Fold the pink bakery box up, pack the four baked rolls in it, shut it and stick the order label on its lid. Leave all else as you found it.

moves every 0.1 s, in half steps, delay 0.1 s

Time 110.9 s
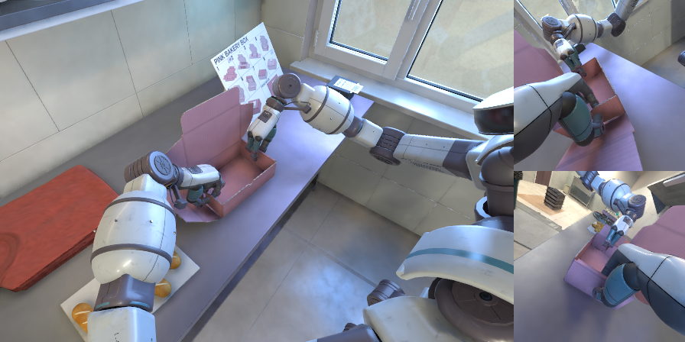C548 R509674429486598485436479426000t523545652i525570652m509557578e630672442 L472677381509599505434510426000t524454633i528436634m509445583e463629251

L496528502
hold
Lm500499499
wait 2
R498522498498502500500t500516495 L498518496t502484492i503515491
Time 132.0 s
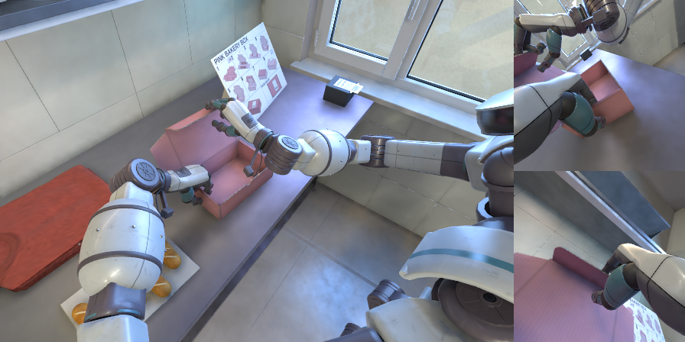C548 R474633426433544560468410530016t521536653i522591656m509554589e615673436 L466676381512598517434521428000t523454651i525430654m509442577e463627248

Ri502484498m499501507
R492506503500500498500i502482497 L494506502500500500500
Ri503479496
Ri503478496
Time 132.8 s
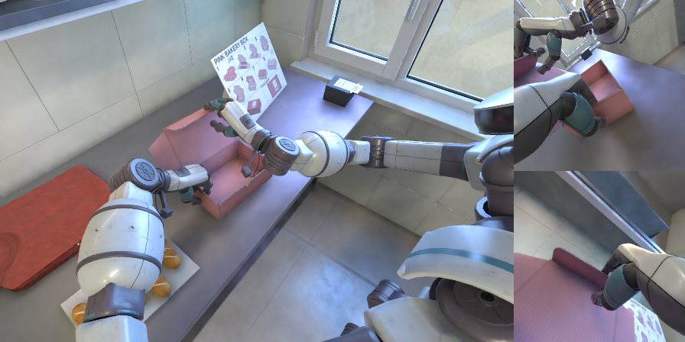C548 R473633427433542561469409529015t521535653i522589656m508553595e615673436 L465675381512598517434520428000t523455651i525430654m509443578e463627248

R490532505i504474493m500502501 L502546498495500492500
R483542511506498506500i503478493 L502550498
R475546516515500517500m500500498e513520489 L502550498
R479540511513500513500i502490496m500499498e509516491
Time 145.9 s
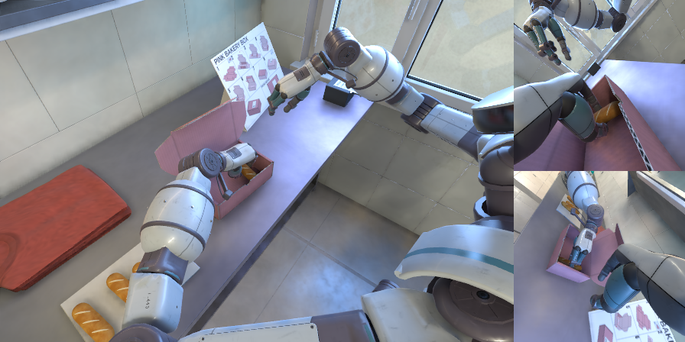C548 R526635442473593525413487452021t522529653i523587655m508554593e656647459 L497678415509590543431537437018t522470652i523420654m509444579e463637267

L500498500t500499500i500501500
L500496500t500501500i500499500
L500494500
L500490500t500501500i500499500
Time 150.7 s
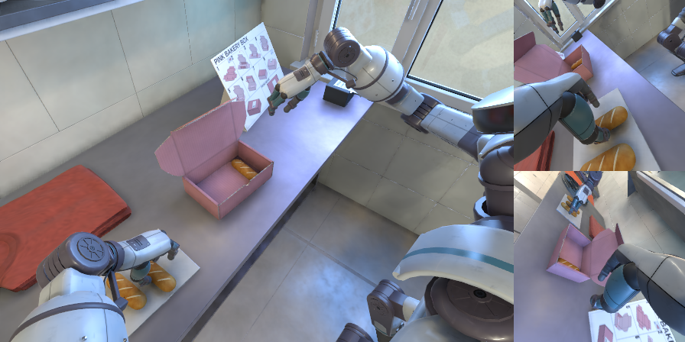C548 R526635442473593525413487452021t522529653i523587655m508554593e656647459 L446676326495600507441503420036t521481654i521404654m509446592e479609206

L498520496
L500514500
L500506500
hold
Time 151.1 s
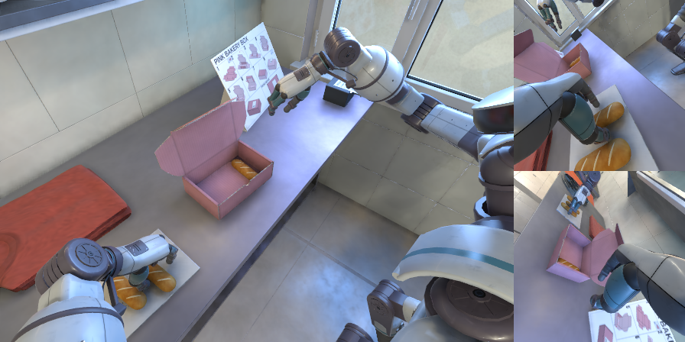C548 R526635442473593525413487452021t522529653i523587655m508554593e656647459 L445679325495600506441502420036t521481654i521404654m509446592e479609206

L500506500500500500500
Lt500499499
hold
Lt500498500i500501500
L500504498t500495500i500505500
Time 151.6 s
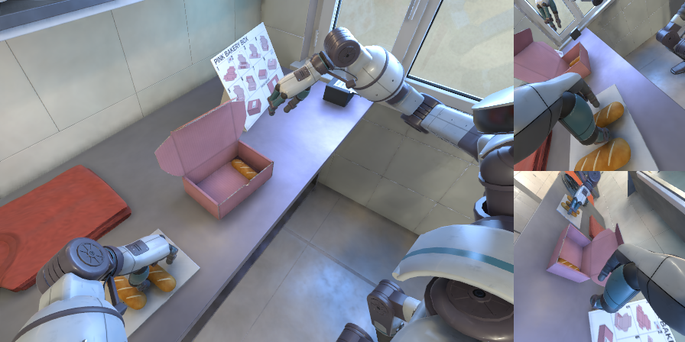C548 R526635442473593525413487452021t522529653i523587655m508554593e656647459 L445679325495600506441502419036t521481653i521404654m509446592e479609206

L498504498
L498504498i500504500
L498504498t500496500i500504500
L498504496t500496500i500504500
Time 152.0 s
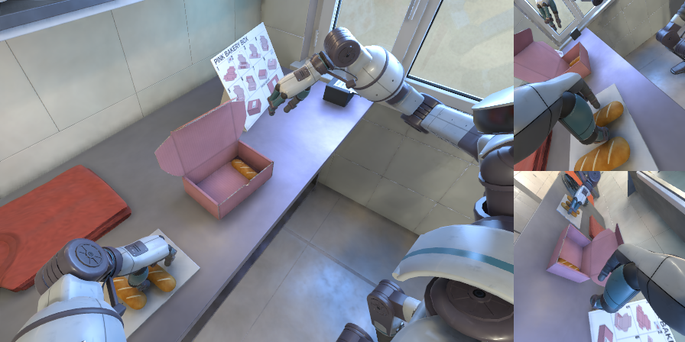C548 R526635442473593525413487452021t522529653i523587655m508554593e656647459 L445679324495600506441502419032t521479653i522408654m509446592e479609205

L498504496t500496500i500504500
L498506496t500496500i500504500
L498506496t501496500i501504500
Lt501496500i501504500
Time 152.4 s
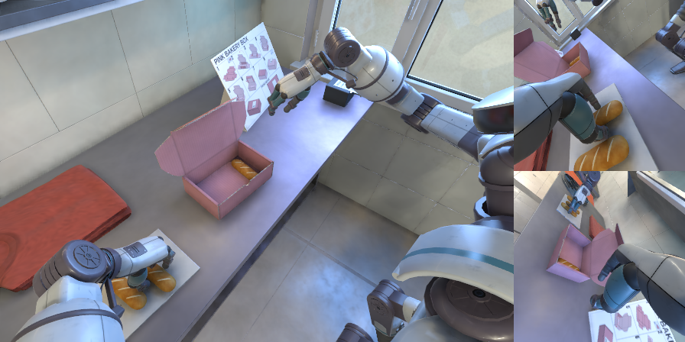C548 R526635442473593525413487452021t522529653i523587655m508554593e656647459 L444679324495600506441502419026t521476653i522413655m509446592e480608205

Lt501496500i501504500
Lt500496500i500504500
Lt501498500i500501500
Lt501495499i500504499m500500498
Lt501491498i501507498m500501496
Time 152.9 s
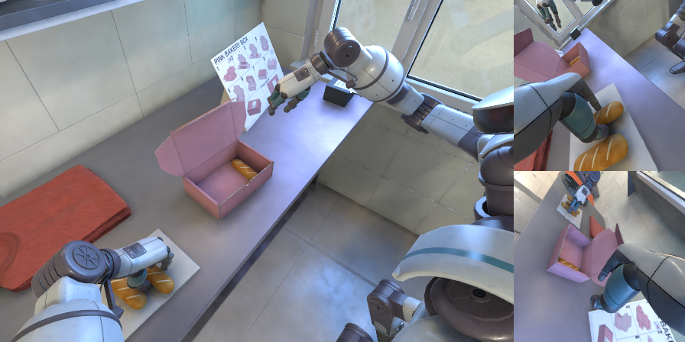C548 R526635442473593525413487452021t522529653i523587655m508554593e656647459 L444679323495600506441502420023t521474653i523416655m509446592e480608205

Li501507498
Lt501490499i501508499m500500496
Li501507499m500500496
Lm500500496
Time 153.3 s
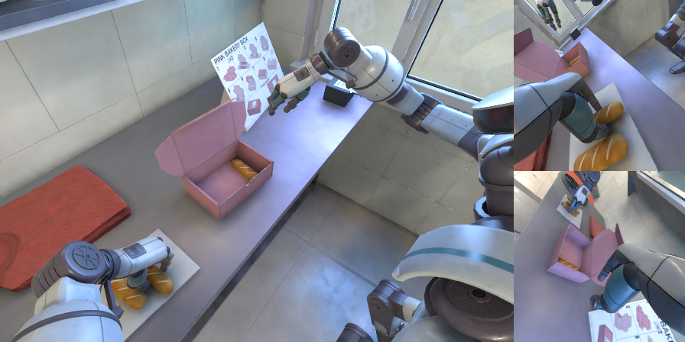C548 R526635442473593525413487452021t522529653i523587655m508554593e656647459 L444679323495600506441502420020t521473653i523419654m509446587e480608205

L500504502t502489498i501508498m500500496
L500502502m500500496
L500496500
L500488500m500499497
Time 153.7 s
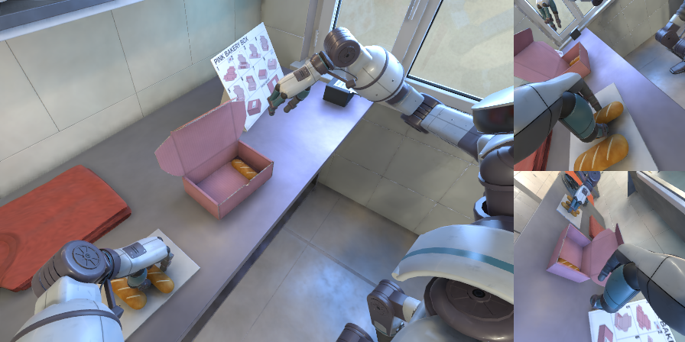C548 R526635442473593525413487452021t522529653i523587655m508554593e656647459 L444679324495600506441502420018t521471653i523419654m509446582e480608205

L500478500
L500460500
L500438500t501491499m500499498
L502410506
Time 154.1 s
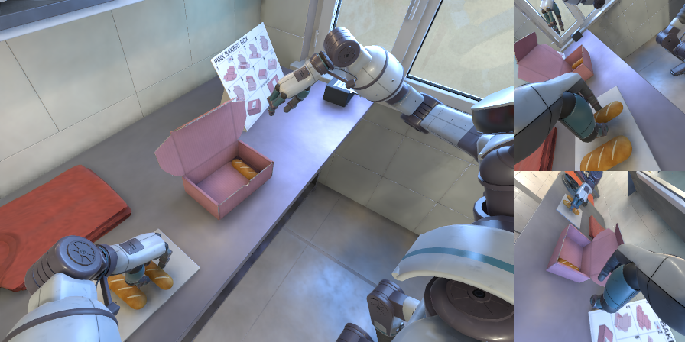C548 R526635442473593525413487452021t522529653i523587655m508554593e656647459 L444673323495600506441502420017t521470652i523419654m509445580e480608205

L507398518e492486507
L523420549500502502500
L539450580502504504500
L555480605502504504500
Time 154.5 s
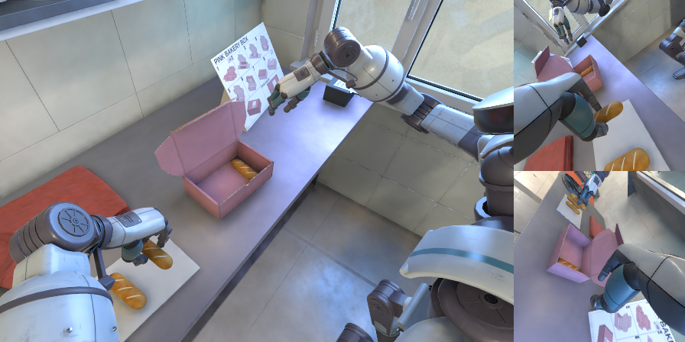C548 R526635442473593525413487452021t522529653i523587655m508554593e656647459 L447655330494600507440502420017t522469653i523419654m509445578e479606206

L560494614504504506500
L564500618504504506500e459522579
L564500618506504506500e460516587
L566500618506504506500
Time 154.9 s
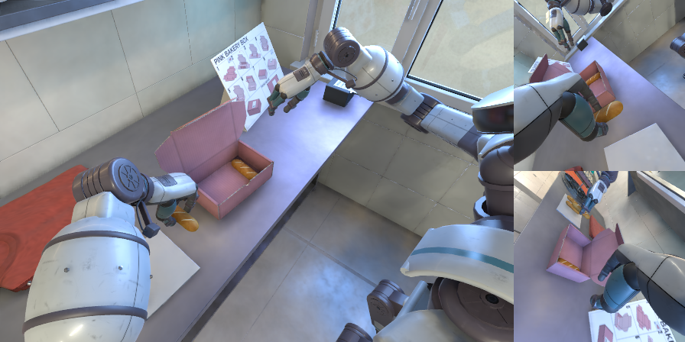C548 R526635442473593525413487452021t522529653i523587655m508554593e656647459 L460653355490599509438501422017t522469653i523419654m509445578e470611221

L564502618504504506500
L564500620504504506500
L564500620506504506500e473516608
L564502618506504506500e479514608
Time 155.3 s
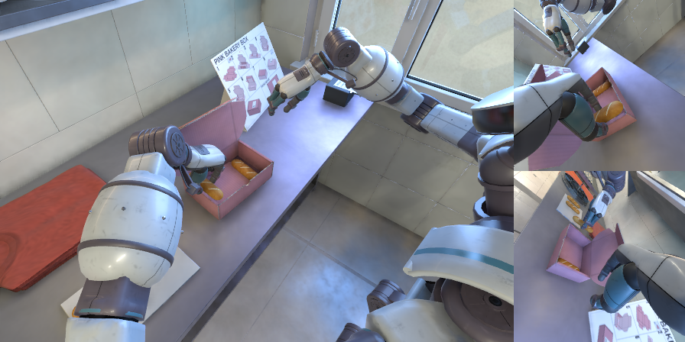C548 R526635442473593525413487452021t522529653i523587655m508554593e656647459 L473653380487598512435501424017t522469653i523419654m509445578e462616243

L559508610506504506500e485514607
L548538587504504506500e491520583
L534568560
L518592529
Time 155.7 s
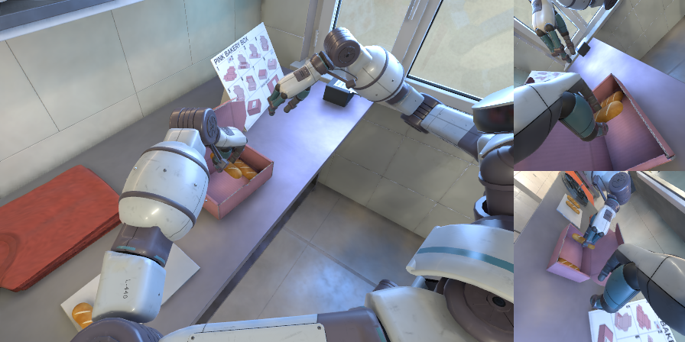C548 R526636442473593525413487452021t522529653i523587655m508554593e656647459 L485659401483598515433500426017t522469653i523419654m509445578e459618265

L507598510
L502588500
L504566502e506524496
L511538511t500493498i501508498e503512508
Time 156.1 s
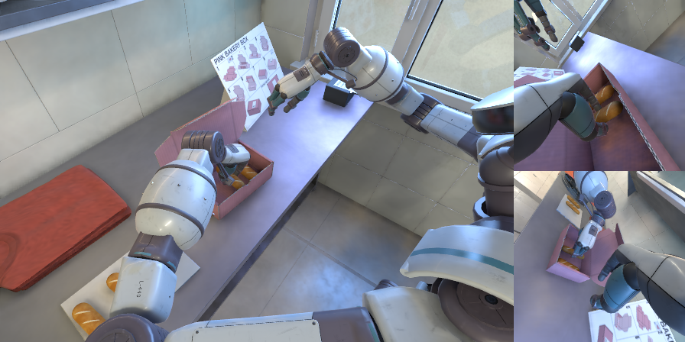C548 R526635442473593525413487452021t522529653i523587655m508554593e656647459 L487677404483597515433500426017t522469653i523419654m509445578e460627268

L522516523e501508522
L528506528e500506530
L526502528
L517502517
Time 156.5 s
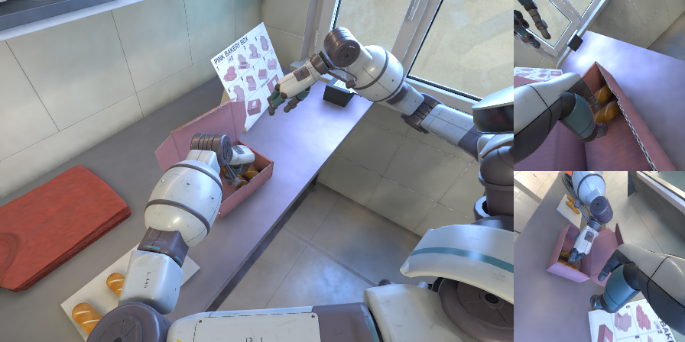C548 R526635442473593525413487452021t522529653i523587655m508554593e656647459 L491681409483597516433500426017t521470653i523420654m509445578e461629272

hold
L500502500
hold
Lt501493499i501505499
L500500500t500498500i500502500
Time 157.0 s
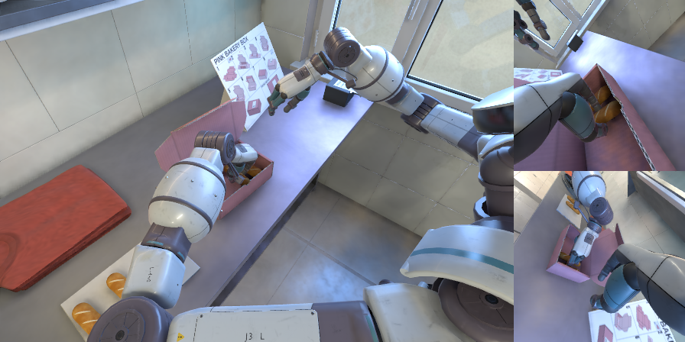C548 R526635442473593525413487452021t522529653i523587655m508554593e656647459 L493681410483597516433501426017t521470653i523421654m509445578e461630275

L500498500t500501500i500499500
L500496500
L500494502t500501500i500499500
L500492500i500499500
L500486500t500503500i499497500
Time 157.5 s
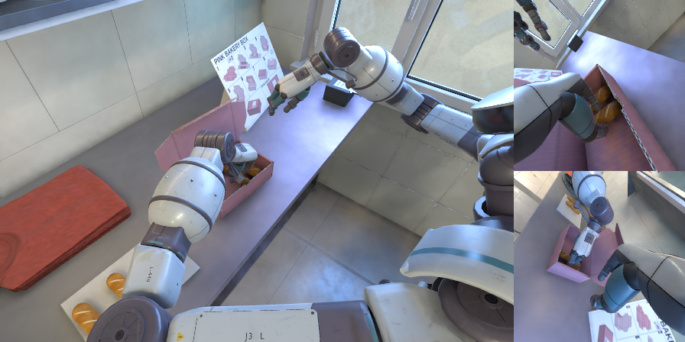C548 R526635442473593525413487452021t522529653i523587655m508554593e656647459 L493680410483597516433500426020t521472653i523419654m509445578e461630275

L498472500t501506500i499491500m500501504
L498454500t501509500i499487500m500500507
L498432498i499489500m500500507
L494418494i499493500m500500508e492460497
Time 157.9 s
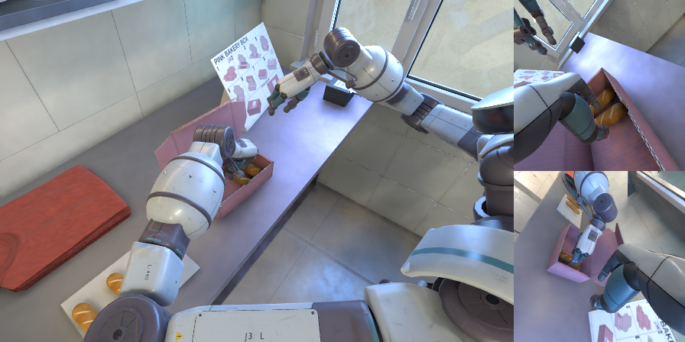C548 R526635442473593525413487452021t522529653i523587655m508554593e656647459 L492674410483597516433501426029t521477653i522410654m509445582e460627275

L481412481m500500507
L470420468m500501506
L465452456
L462482446500498498500
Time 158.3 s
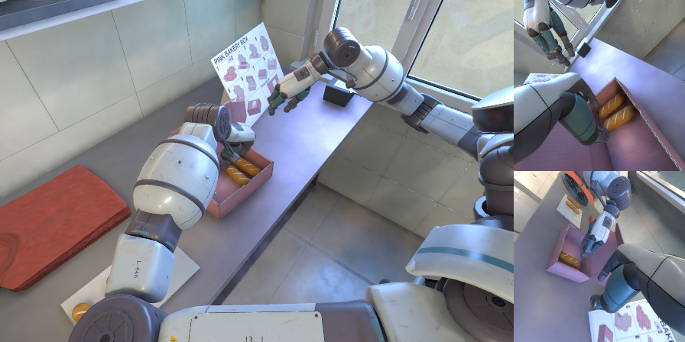C548 R526635442473593525413487452021t522529653i523587655m508554593e656647459 L489656407483597516433500426036t521481653i521404654m509445591e459620272

L449498425498498496500e505488422
L438498406496496494500e510484403
L431496394496496494500e515484399
L431496392496496496500e521488396
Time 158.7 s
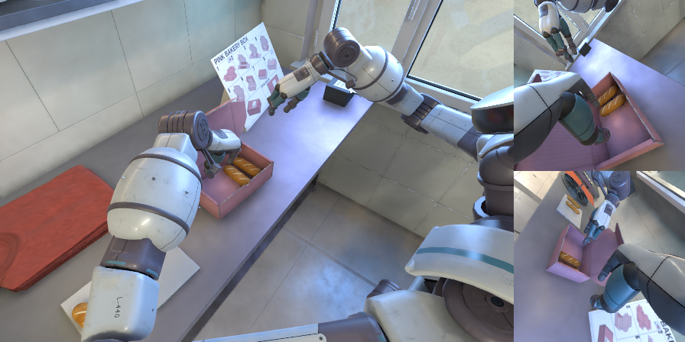C548 R526636442473593524413487452021t522529653i523587655m508554593e656647459 L479654391485598515434501425036t522481653i521404654m509446593e460617256

L429498394496496496500e524484404
L429498396496496494500e526482410
L429498394496496494500e528480416
L431498394496498496500e531480420
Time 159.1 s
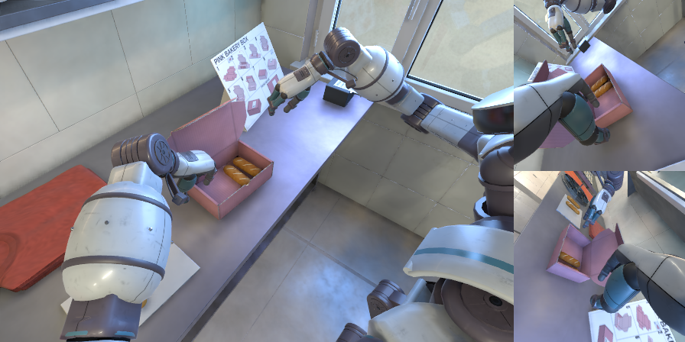C548 R526635442473593525413487452021t522529653i523587655m508554593e656647459 L464653368488598512437502423036t522481653i521404654m509446593e465614234

L431496394496498496500e531480428
L431496394496496494500e532480434
L431498396496496494500e532480438
L429498396496496496500
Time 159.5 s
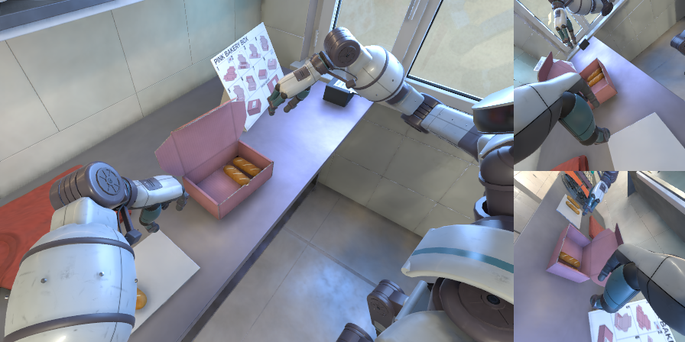C548 R526635442473593525413487452021t522529653i523587655m508554593e656647458 L449652346491599510438503421036t522481653i521404654m509446593e472609218

L429496396494496496500
L433500398494496496500
L444520414496498496500
L458542435498498496500
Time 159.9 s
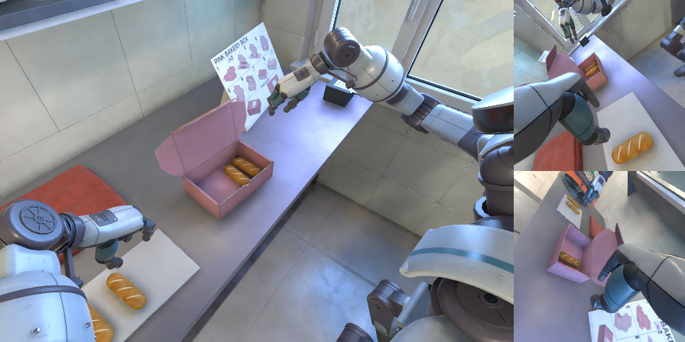C548 R526635442473593525413487452021t522529653i523587655m508554593e656647459 L435652323494600508441503420036t522481653i521404654m509446593e478606207

L476558466
L491558489
L502538500
L502512500498500502500
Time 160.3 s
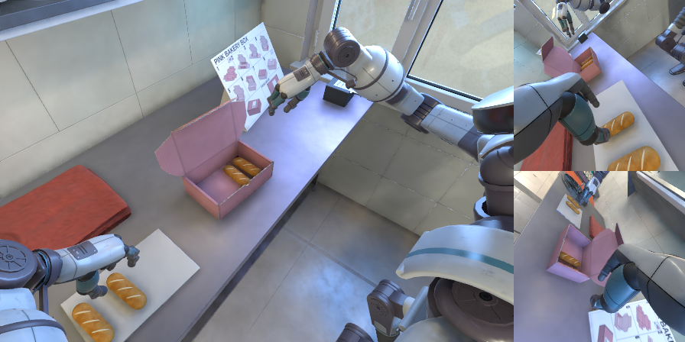C548 R526635442473593525413487452021t522529653i523587655m508554593e656647459 L429662314496600507441503419036t522481653i521404654m509446593e480606204

hold
hold
hold
hold
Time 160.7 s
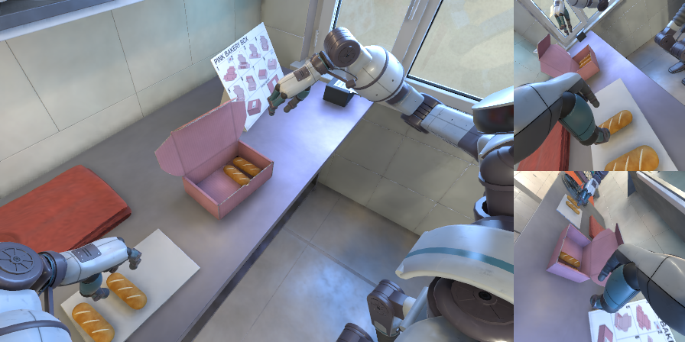C548 R526635442473593525413487452021t522529653i523587655m508554593e656647459 L429663314495600506441502419036t522481653i521404654m509446593e480606204

L500528502t500496500i500503500
L500556502t500495500i501505500
L500568500t500495500
L500562498t500496500i501504500
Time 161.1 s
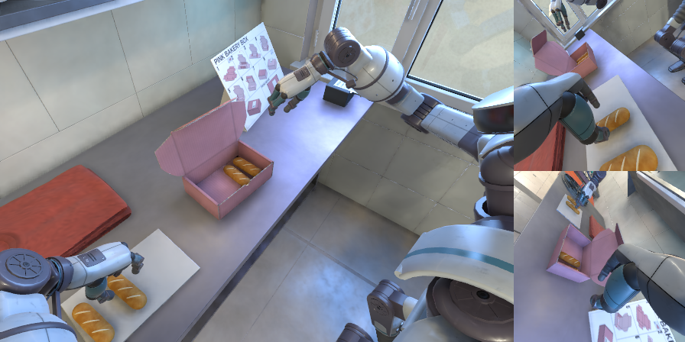C548 R526635442473593525413487452021t522529653i523587655m508554593e656647459 L429671314495600506441502419031t522478653i522407654m509446593e480607205

L502544500t500497500i500504500
L502526500t500497500
L500510500t500497500i500503500
Lt500497500i500503500
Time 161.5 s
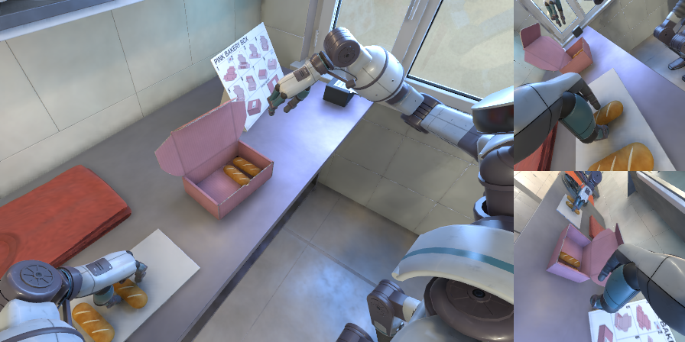C548 R526635442473593525413487452021t522529653i523587655m508554593e656647459 L429679314495600506441502419025t521474653i522411654m509446593e479609205

Lt500496500i500503500
Li500503500
Lt500496500i500503500
Lt500496500i500503500
Lt500497500i500501500
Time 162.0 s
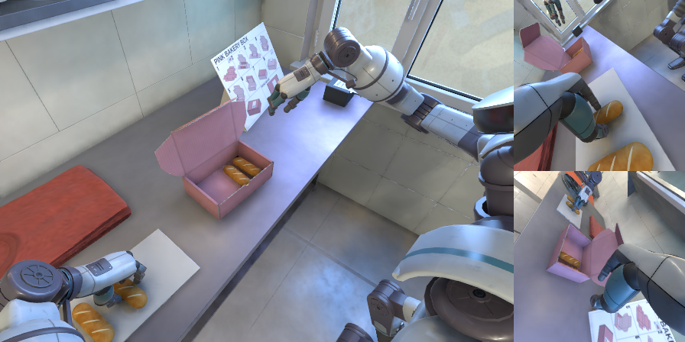C548 R526635442473593525413487452021t522529653i523587655m508554593e656647459 L429679314495600506441502419022t521473653i522415655m509446593e479608205

Lt501494499i501504499m500500497
Lt501491498i501508498m500501496
hold
Lt501490499i501508499m500500496
Lt501491499m500500496
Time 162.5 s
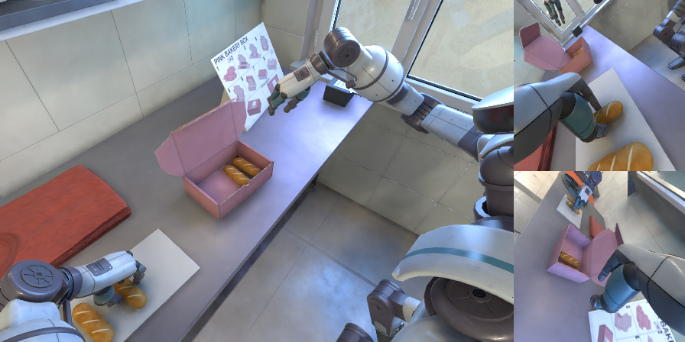C548 R526635442473593525413487452021t522529653i523587655m508554593e656647459 L429679314495600506441502419019t521471653i523417654m509447589e479608205

Lm500500496
Lt501490498i501508498m500500496
hold
L500500502t501489498m500500496
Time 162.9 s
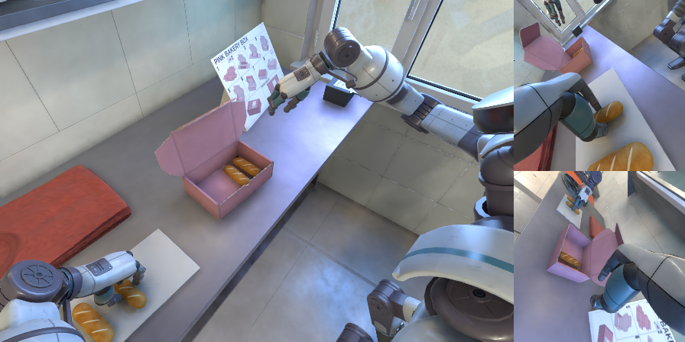C548 R526635442473593525413487452021t522529653i523587655m508554593e656647459 L429679314495600506441502419018t521470653i523418654m509447583e479608205

L500496502
L500488500
L500478498m500498498
L500458500
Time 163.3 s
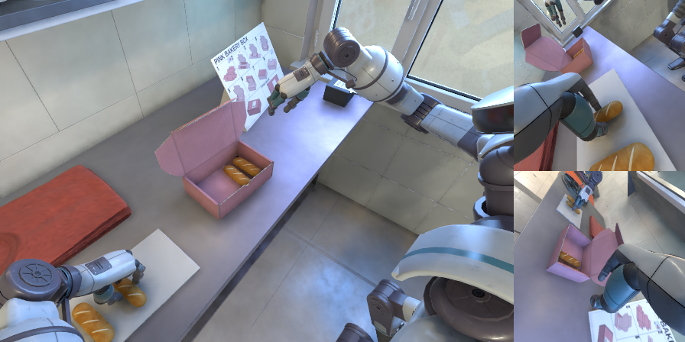C548 R526635442473593525413487452021t522529653i523587655m508554593e656647459 L429677314495600506441502419016t521468653i523418654m509447580e479608205

L500438502
L502412506
L509398515
L525418544500502502500e487490515
